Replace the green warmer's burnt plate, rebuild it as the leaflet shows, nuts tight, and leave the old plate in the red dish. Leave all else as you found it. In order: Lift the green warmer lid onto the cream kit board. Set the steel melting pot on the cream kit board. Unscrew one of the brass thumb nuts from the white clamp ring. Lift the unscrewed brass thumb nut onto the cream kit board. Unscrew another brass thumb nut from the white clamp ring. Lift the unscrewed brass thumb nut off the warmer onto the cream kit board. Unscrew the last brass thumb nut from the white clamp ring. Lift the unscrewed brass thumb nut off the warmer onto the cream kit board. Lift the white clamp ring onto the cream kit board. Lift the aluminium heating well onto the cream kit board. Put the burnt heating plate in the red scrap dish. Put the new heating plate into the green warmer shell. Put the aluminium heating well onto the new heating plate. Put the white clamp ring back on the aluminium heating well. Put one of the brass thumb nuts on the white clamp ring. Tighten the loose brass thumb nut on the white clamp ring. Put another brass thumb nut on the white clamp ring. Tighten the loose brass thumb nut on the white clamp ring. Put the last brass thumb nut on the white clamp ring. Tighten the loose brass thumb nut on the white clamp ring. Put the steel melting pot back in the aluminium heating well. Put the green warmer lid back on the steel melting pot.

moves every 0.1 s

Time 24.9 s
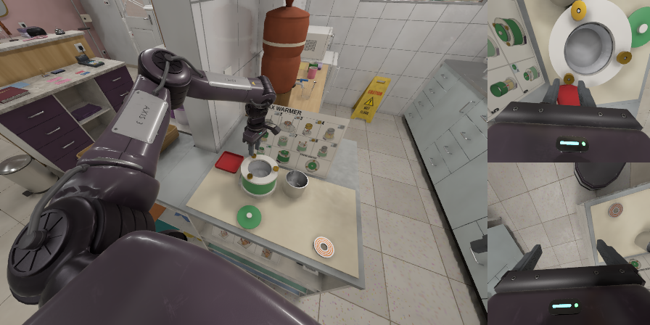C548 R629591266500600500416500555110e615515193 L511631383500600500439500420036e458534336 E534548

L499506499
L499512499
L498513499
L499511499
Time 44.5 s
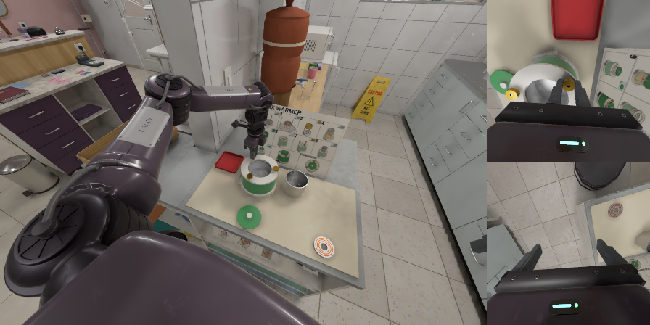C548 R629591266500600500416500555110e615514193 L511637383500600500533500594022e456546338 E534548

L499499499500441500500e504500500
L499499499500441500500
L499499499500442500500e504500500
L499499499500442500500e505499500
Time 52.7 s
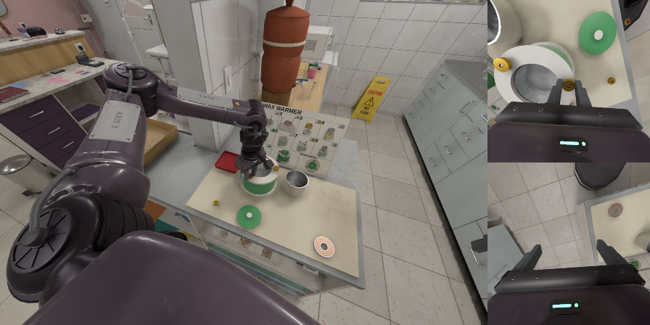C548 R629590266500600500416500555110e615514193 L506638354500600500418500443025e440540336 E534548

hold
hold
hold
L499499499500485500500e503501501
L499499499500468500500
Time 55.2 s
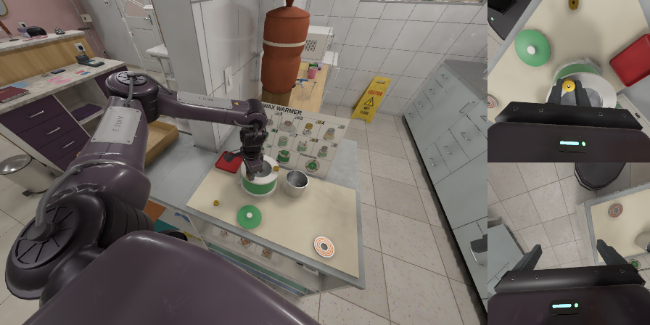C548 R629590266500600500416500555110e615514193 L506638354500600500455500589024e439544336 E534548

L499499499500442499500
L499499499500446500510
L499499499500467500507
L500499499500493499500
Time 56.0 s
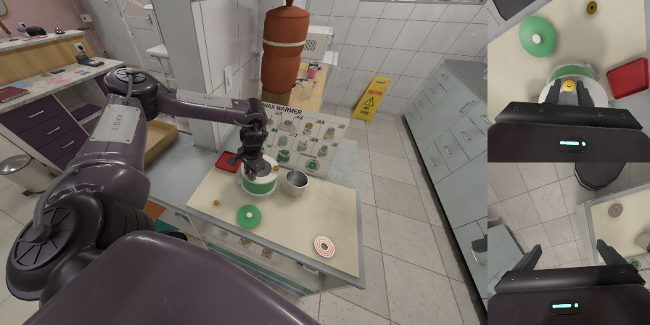C548 R629590266500600500416500555110e615514193 L506637354500600500449500586031e439542336 E534548

L499500499500557500500
L498500500500558500500e505490500
L499499500500558500500
L500499499501558500500
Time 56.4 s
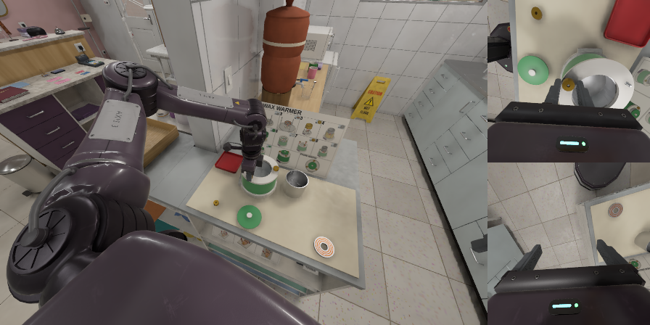C548 R629590266500600500416500555110e615514193 L506637354500600500534500594031e440539336 E534548

L499500499501558500500e507492500
L499499499500558500500
L499499499500558500500
L499500499500558500500e502498500
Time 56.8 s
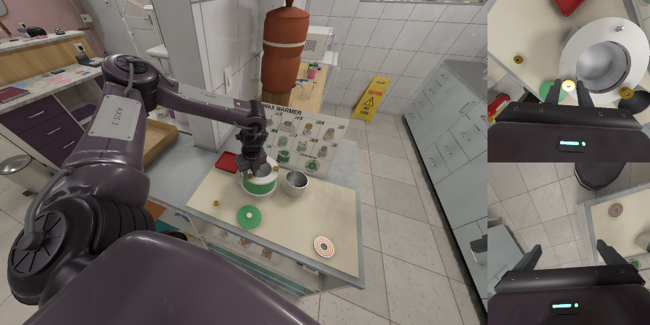C548 R629591266500600500416500555110e615514193 L506638354500600500595500532031e441536336 E534548

L499499499500558500500
L499499499500559500500e503502501
L499499499500559500500
L498500499500558500500e503502501
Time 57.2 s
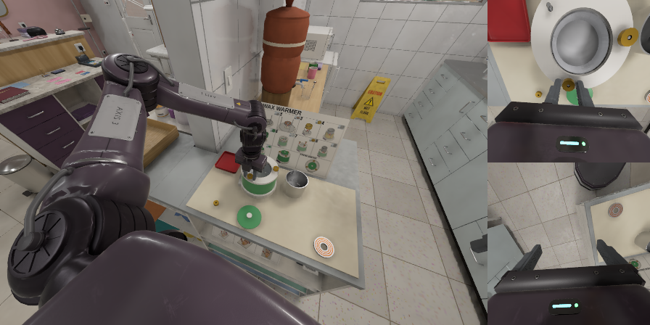C548 R629591266500600500416500555110e615514193 L506638354500600500584500445031e442536336 E534548

L499499499500558499500
L499499499500558500500e502499500
L499499500501558500500e503503501
L499499499500558500500
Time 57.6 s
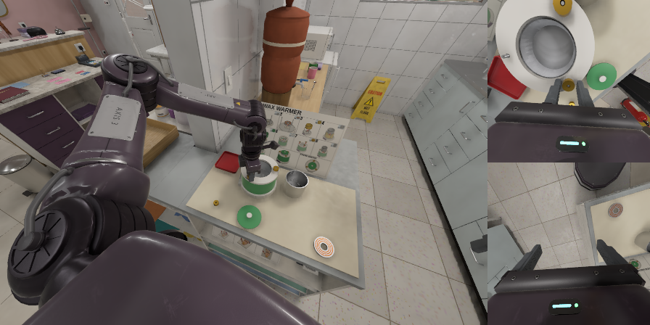C548 R629591266500600500416500555110e615515193 L506638354500600500510500400031e441536336 E534548

L499500499500558500500e503502501
L499500499500558500500
L499500500500558500500e502498500
L499499500500554500485e502502501
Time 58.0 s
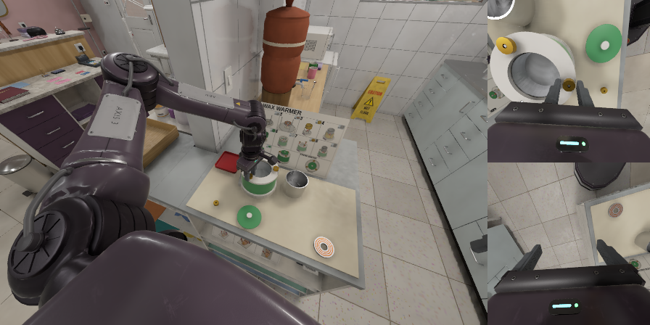C548 R629591266500600500416500555110e615514193 L506638354500600500429500429031e441535336 E534548

L499499499500532500500
L499499499500507500500
L499500499500485500500
L499499499500469500500
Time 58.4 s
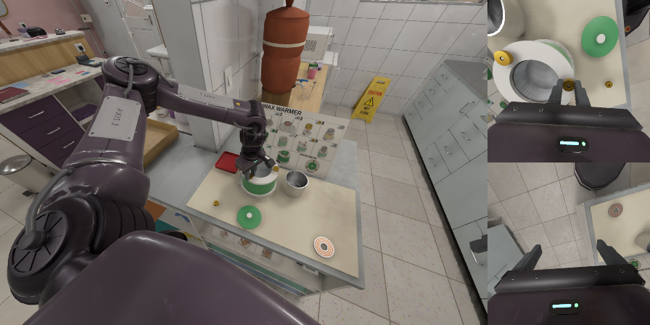C548 R629591266500600500416500555110e615515193 L506638354500600500428500430022e441537336 E534548

L499499499500455500500
L499499499500446500500
L499499499500442500500e500507501
L499499499500442500500
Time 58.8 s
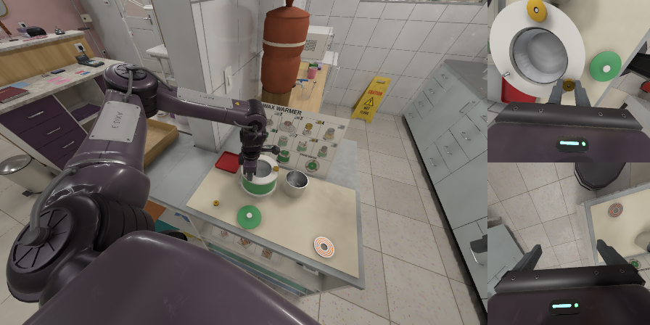C548 R629590266500600500416500555110e615514193 L506638354500600500503500400022e440540336 E534548

L499499499500442500500
L499499499500442500500
L499499499500442500500e500506501
L499499499500441500500e502501501
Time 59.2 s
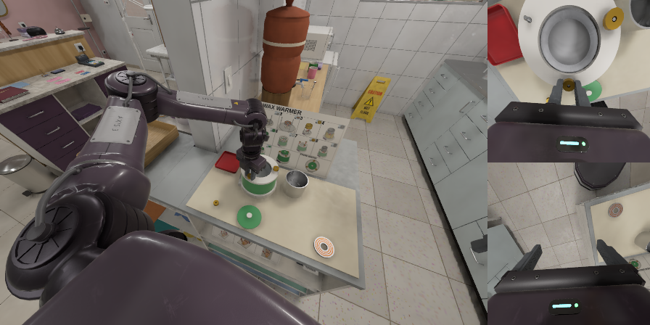C548 R629590266500600500416500555110e615514193 L506638354500600500580500439022e439543336 E534548

L499499499500441500500e504499501
L499499499500442500500
L499499499500442500500e502498500
L499499499500442500500
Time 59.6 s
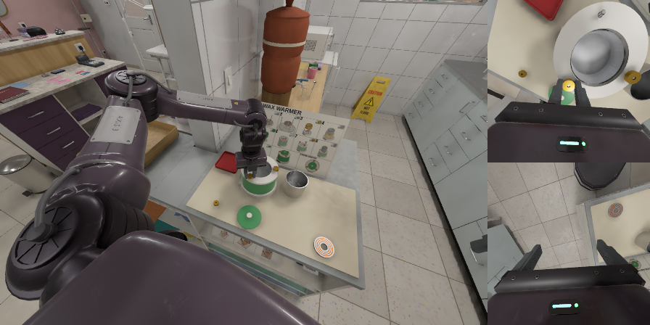C548 R629590266500600500416500555110e615514193 L506637354500600500597500524022e439543336 E534548

L499499499500442500500e503504501
L499499499500441500500e504498501
L499499499500442500500e504497500
L499499499500442500500
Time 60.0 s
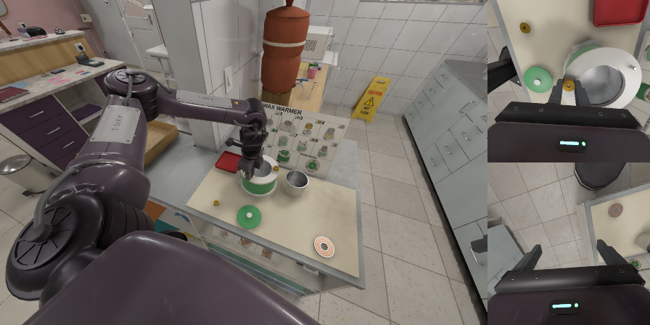C548 R629590266500600500416500555110e615514193 L506637354500600500542500591022e439542336 E534548

L499499499500442500500e504500501
L499499499500442500500
L500499499500441500500e503501501
L499499499500441500500e504496500
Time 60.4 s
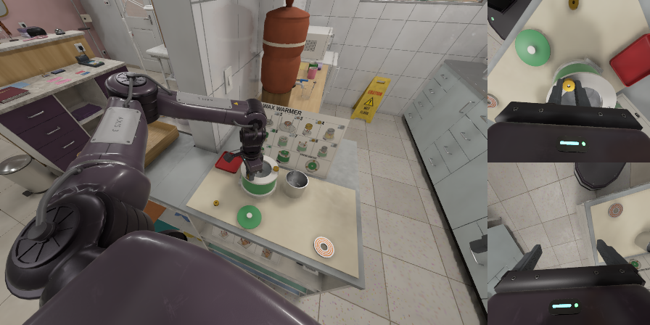C548 R629591266500600500416500555110e615514193 L506638354500600500454500589022e439544336 E534548

L499499499500442500500
L499499499500446500510
L499499499500468500509
hold
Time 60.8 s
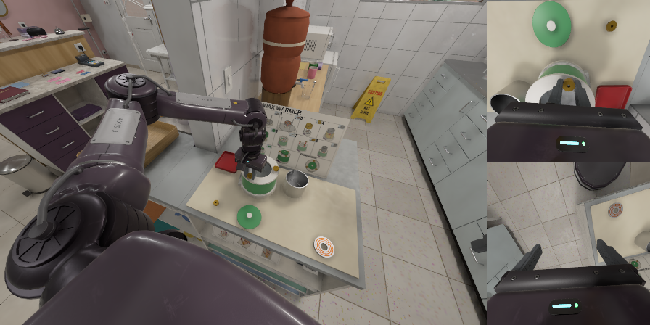C548 R629590266500600500416500555110e615514193 L506637354500600500411500546022e438545336 E534548

hold
hold
hold
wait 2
L499500499500516500500e505496501
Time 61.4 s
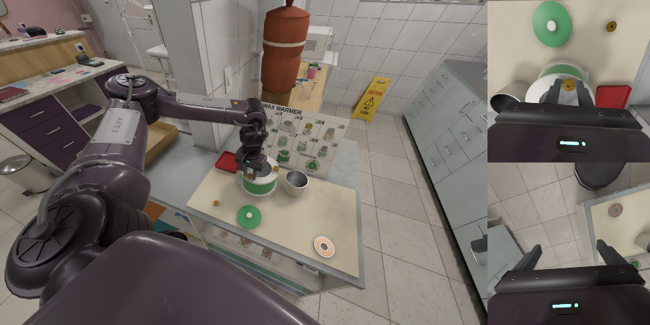C548 R629590266500600500416500555110e615514193 L506637354500600500411500546031e438545336 E534548

L499500499500533500500
L500499499500545500500
L500499499500554500500e505492500
L499499500500558499500
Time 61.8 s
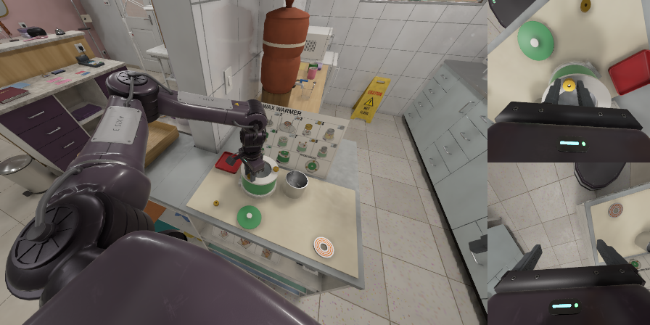C548 R629591266500600500416500555110e615515193 L506638354500600500458500591031e439542336 E534548

L499499499500558500500e505492500
L499499499501558500500
L499499500501558500500e505489499
L499500499500558500500
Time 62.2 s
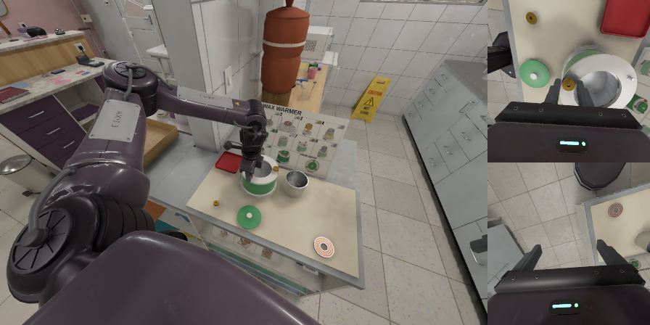C548 R629590266500600500416500555110e615514193 L506638354500600500545500589031e440538336 E534548

L500499499500558500500
L499499499500558500500
L499499499500558500500e504499501
L499500499500559500500
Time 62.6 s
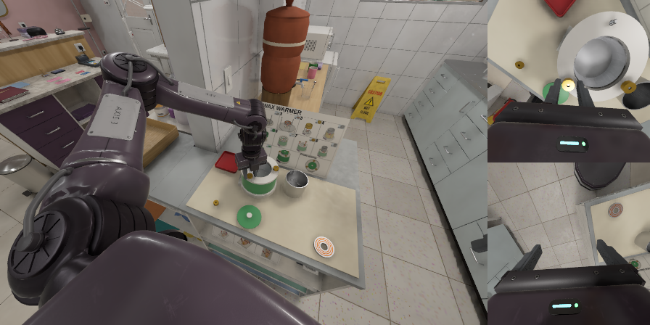C548 R629590266500600500416500555110e615514193 L506637354500600500598500521031e441536336 E534548

L498500499500558500500e502502501
L499499499500558500500
L499499499500558499500e501501500
L499499500500558499500
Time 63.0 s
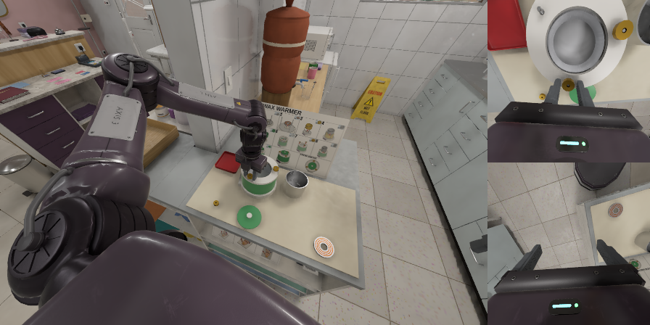C548 R629591266500600500416500555110e615514193 L506638354500600500577500437031e441536336 E534548

L499499499500558500500e503502501
L499499499501558500500
L498500499500558500500e503501501
L499499499500559500500e503503501
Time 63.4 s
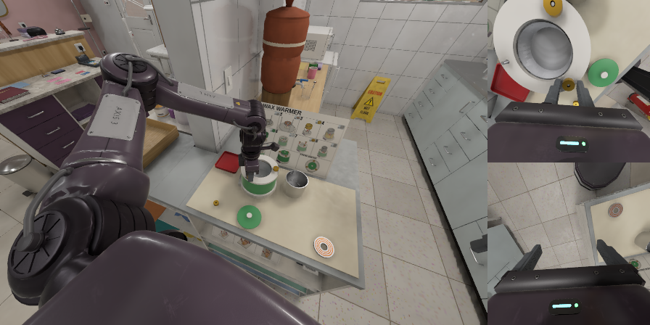C548 R629591266500600500416500555110e615515193 L506638354500600500499500400031e441536336 E534548

L499500499500558500500
L499500500500558500500e503502501
L500499500500554500485
L499499499500532500500
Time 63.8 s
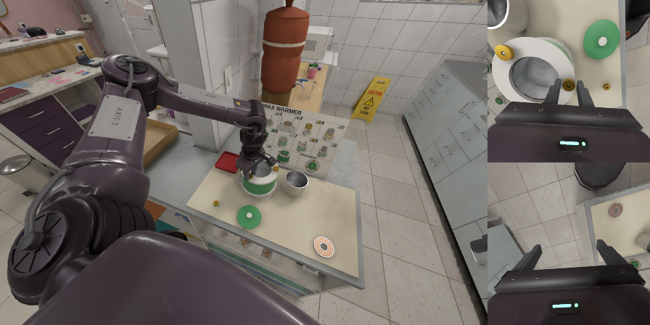C548 R629591266500600500416500555110e615514193 L506638354500600500423500437031e441536336 E534548

L499499499500507500500
L499500499500485500500
L499500499500468499500
L499500499500455499500
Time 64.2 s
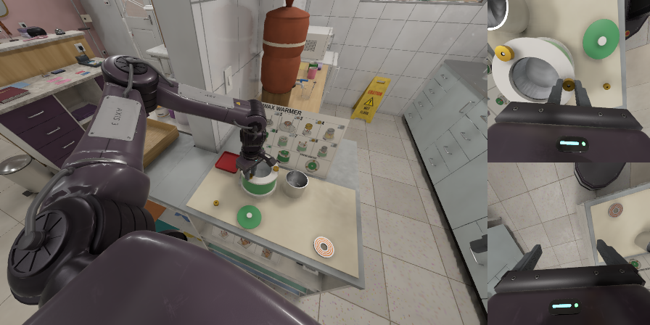C548 R629591266500600500416500555110e615515193 L506638354500600500434500425024e441537336 E534548

L499500499500446500500
L499499499500442500500
L499499499500442500500e501507501
L499499499500442500500
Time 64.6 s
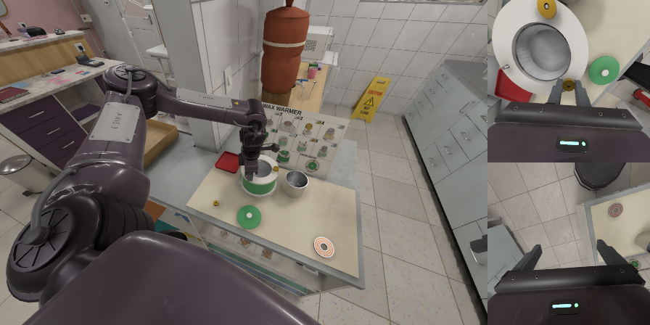C548 R629591266500600500416500555110e615515193 L506638354500600500503500400024e439541336 E534548

L499499499500442500500
L499499499500442500500
L499499499500442500500e503503501
L499499499500441500500e505498501
